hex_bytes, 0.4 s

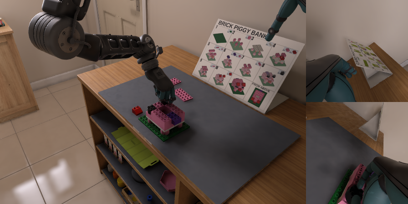R 37 532 756, 2 100 0, 62 -2 -78, 7, tips 18 31 107, 18 62 108, 6 44 63, -10 42 56. L 313 207 515, 0 100 0, -60 0 80, 96, tips 15 12 123, 21 -106 124, 4 -106 125, -13 -107 122. Base. Camera 614, -1 58 82, 100 1 0

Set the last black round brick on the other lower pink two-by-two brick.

7F780A842800800800FFF800800800800800800800800800800800800800800800800800800000800800800800800800800800800800800800800800800
